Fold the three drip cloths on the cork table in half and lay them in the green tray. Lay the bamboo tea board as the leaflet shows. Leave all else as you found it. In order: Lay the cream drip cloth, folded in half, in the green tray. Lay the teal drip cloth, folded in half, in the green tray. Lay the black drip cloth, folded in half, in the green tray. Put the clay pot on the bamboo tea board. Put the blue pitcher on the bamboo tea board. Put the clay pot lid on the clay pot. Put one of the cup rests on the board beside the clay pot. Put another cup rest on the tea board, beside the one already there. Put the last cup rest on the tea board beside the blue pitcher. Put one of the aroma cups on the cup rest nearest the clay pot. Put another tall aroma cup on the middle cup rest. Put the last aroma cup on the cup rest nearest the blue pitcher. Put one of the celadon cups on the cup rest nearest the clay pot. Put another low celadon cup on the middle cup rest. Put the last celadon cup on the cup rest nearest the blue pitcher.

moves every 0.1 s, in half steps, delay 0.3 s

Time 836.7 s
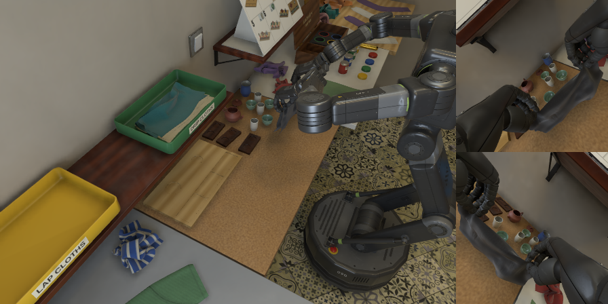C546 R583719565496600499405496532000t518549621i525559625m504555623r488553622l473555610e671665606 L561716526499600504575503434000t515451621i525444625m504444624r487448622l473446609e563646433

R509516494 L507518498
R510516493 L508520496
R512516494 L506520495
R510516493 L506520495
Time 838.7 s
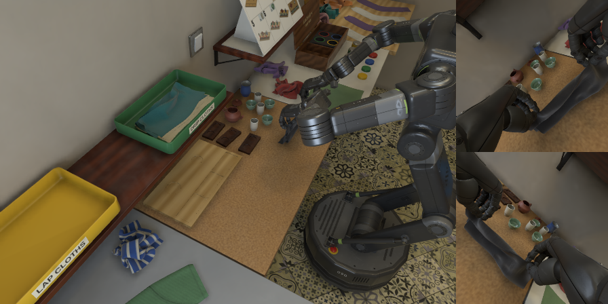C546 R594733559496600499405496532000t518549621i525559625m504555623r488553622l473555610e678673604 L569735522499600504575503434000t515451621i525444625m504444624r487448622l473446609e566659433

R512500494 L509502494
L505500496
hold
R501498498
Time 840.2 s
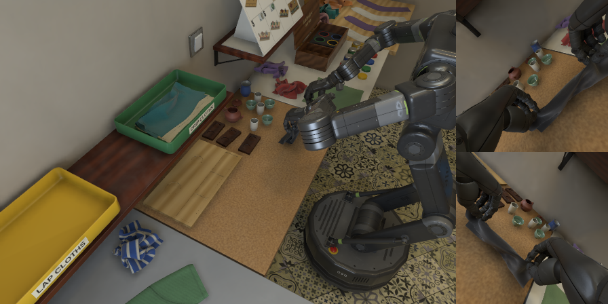C546 R599734556496600499405496532000t518549621i525559625m504555623r488553622l473555610e680674604 L573738519499600504575503434000t515451621i525444625m504444624r487448622l473446609e567662431

R518506489 L518508489
R518506489 L518508489
R520506490 L518510489
R517506490 L517512490
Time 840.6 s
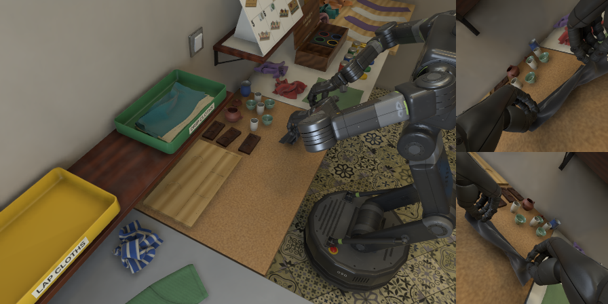C546 R602735554496600499405496532000t518549621i525559625m504555623r488553622l473555610e682676604 L577740517499600504575503434000t515451621i525444625m504444624r487448622l473446609e567663431

R518508489 L517514490
R517510490 L517514490
R517510490 L517514490
R517512490 L516514492
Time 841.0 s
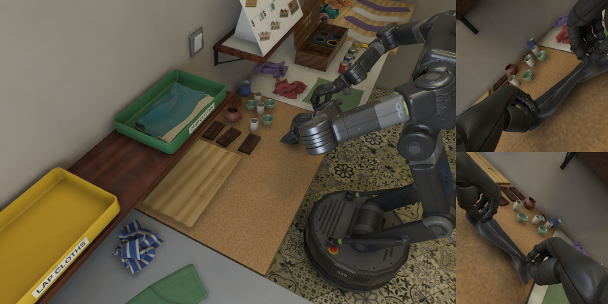C546 R606737552496600499405496532000t518549621i525559625m504555623r488553622l473555610e684677604 L581742515499600504575503434000t515451621i525444625m504444624r487448622l473446609e569665430

R517512490 L513514492
R514514491e504502498 L513516492
R513512492 L510514493
R512514491 L509514494
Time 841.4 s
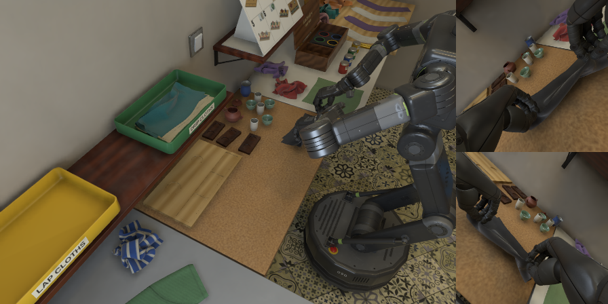C546 R609739550496600499405496532000t518549621i525559625m504555623r488553622l473555610e686679603 L584745514499600504575503434000t515451621i525444625m504444624r487448622l473446609e570668429

R513516492 L506514495
R509516494 L508512496
R508514496 L505508496
R505510496 L504506498e499502504
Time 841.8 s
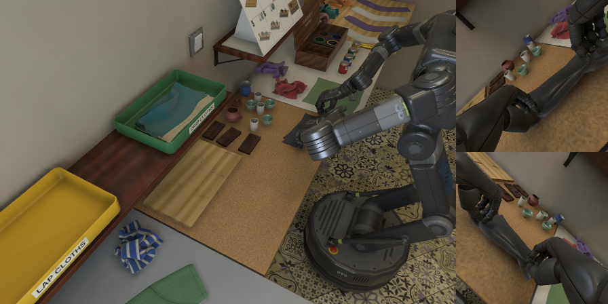C546 R612742549496600499405496532000t518549621i525559625m504555623r488553622l473555610e687679602 L586748512499600504575503434000t515451621i525444625m504444624r487448622l473446609e571670429

R505508496 L501506498e499500504
hold
hold
hold
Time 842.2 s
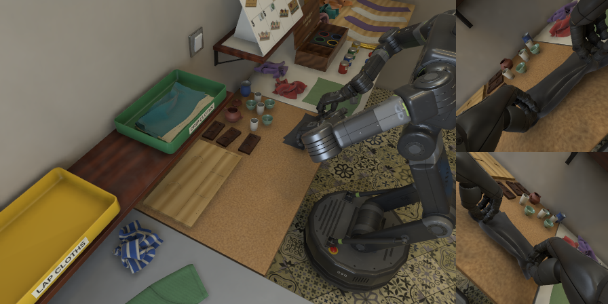C546 R613745548496600499405496532000t518549621i525559625m504555623r488553622l473555610e688681601 L587750512499600504575503434000t515451621i525444625m504444624r487448622l473446609e572671429

L501498498t504476486
Lt503484491i495514494m501506498r500499500l500499500
L502498497502498501500t501500500i496506498m501501500r500496500l499496500
L504498498t500512503i498499500m500498501r500494500l500494500
L505498496502500501500t501516504i498496500m500495501r500493500l500494500
L505498496t501515503i498498500m500498500r500497500
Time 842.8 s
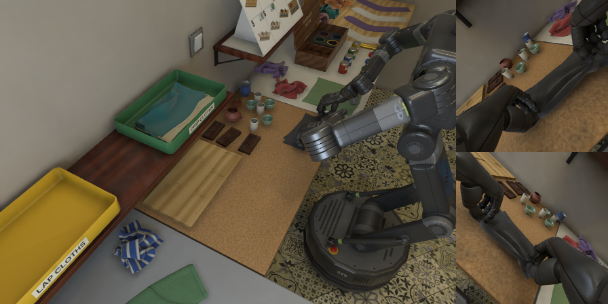C546 R613746548496600499405496532000t518549621i525559625m504555623r488553622l473555610e688681601 L587751512499600504575503434000t515451621i524444625m504444624r487448622l473446609e572671429

L505498496502500501500t500511501i499494500m500495500r500495500l500495500
L507498498t500503500i500498500m500499500r500498500l500497500
L508498496503500502500t500503500i500495500m500495500r500494500l500495500
L509496494502500504500t500501500i500498500m500498500r500497500l500497500
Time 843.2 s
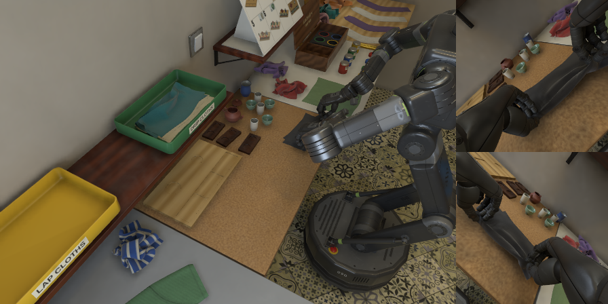C546 R613746548496600499405496532000t518549621i525559625m504555623r488553622l473555610e688681601 L587751511498600505576505435009t515465624i521441625m504440625r487441621l473439609e572672429

L510496493502500504500t500504500i500495500m500495500r500495500l500495500
L510496493502500504500t500502500i500498500m500498500r500498500l500498500
L510498493503500502500t500505500i500495500m500495500r500495500l500495500
L510500493503500502500t500502500i500498500m500498500r500498500l500498500
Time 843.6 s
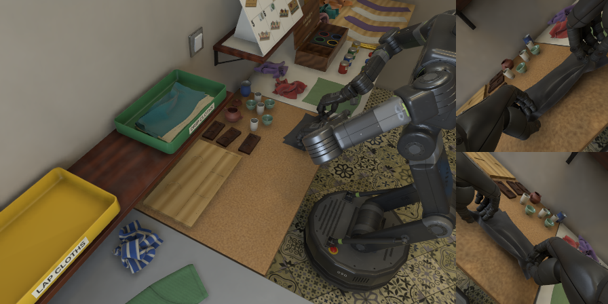C546 R613746548496600499405496532000t518549621i525559625m504555623r488553622l473555610e688681601 L589751511497600507576507435018t515470625i521437625m504437625r487436621l473434609e573673428

L506506495t500504500i500496500m500496500r500496500l500496500
L504512495502500501500i500498500r500498500
L500516497
L500518497e502506504
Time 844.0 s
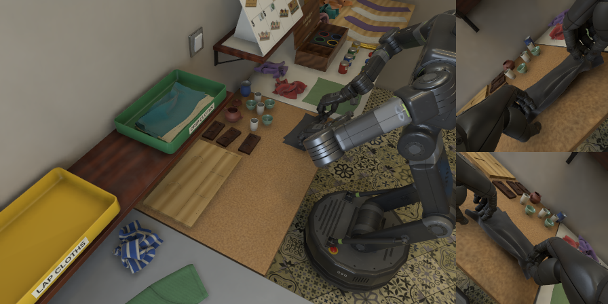C546 R613746548496600499405496532000t518549621i525559625m504555623r488553622l473555610e688681601 L591750509495600508575509435027t515474625i521432625m504432625r487431621l473430609e573674427

L501512498
hold
hold
Lt501501500
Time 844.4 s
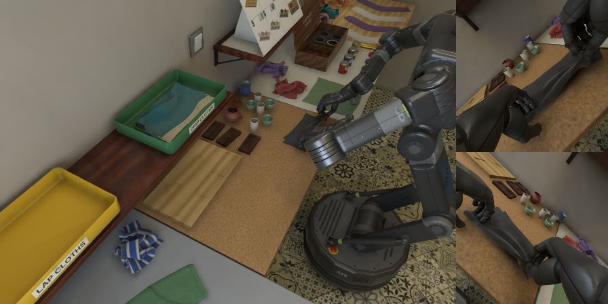C546 R613746548496600499405496532000t518549621i525559625m504555623r488553622l473555610e688681601 L591753509494599509575510435031t514476624i521430625m504430625r487430622l473427609e574675426

hold
Lt501498500i500501500m500501500r500504500l500505500
L498508499t501492499i500504499m500502499r500506500l500506500
L497508500t502483496i500508498m500504498
L496506502t504472491i500513496m500507498
L492506504500500503500t504473491i500511497
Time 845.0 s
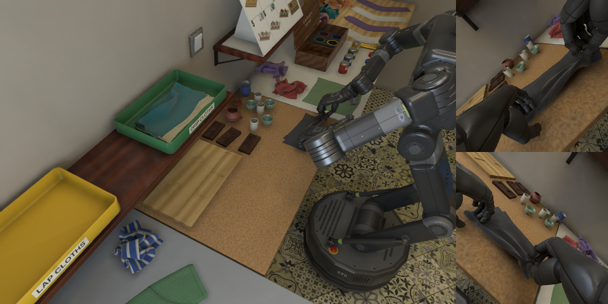C546 R614746548496600499405496532000t518549621i525559625m504555623r488553622l473555610e688682601 L591753509495599509575510435031t514476624i521430625m504430625r487430622l472428609e574675427

L496502505t503479491i500511496m500507498r500502500l500502500
Lt502485493i499511497m500507498r500503500l500503500
L500500500t501487494r500504500l500504500
L497500500t501485493i499514496m500505500r500504500l500504500
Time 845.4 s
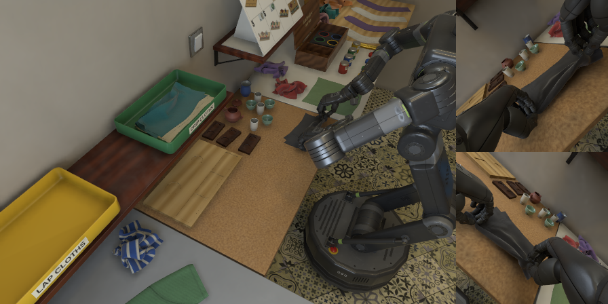C546 R613746548496600499405496532000t518549621i525559625m504555623r488553622l473555610e688682601 L590754509494599509575510435001t517454618i521441622m504436623r487436621l472433609e574676427

Lt502486494r500503500l500504500
L496502499t502485492i500515495m501504499r500503500l500503500
L496504499t501486493i499515495m501504499r500503500l500503500
L496504499t501485492r500503500
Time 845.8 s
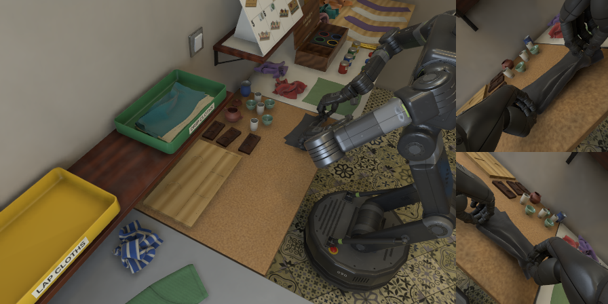C546 R614746548496600499405496532000t518549621i525559625m504555623r488553622l473555610e688682601 L590754510494599509575511435000t517452618i520440624m504442622r487440622l472437609e574676427

L497502500l500502500
L496502499t502481491i499518494m500505499l500502500
Lt502481490i500518493r500501500
L496502499t502480490i500519493r500501500
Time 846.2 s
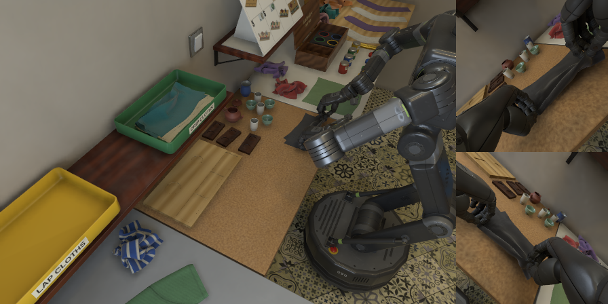C546 R614746548496600499405496532000t518549621i525559625m504555623r488553622l473555610e688682601 L590754510494599509575511435000t517452619i521440624m505444622r487443622l472441609e574676428

L496504499t503479488i500520492m500506498r500502500l500502500
Lr500502500
Lt502479488m500506498r500502500
Lt501478488i496519492l500501500
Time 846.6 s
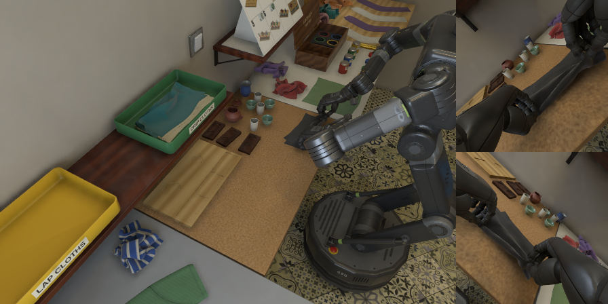C546 R614746548496600499405496532000t518549621i525559625m504555623r488553622l473555610e688682601 L589754511494599509575511435000t517452620i522441625m504445623r487445621l472443609e574675428

hold
Lr500501500
Li497520492m501506498l500501500
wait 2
Lt504478487i500521491r500501500
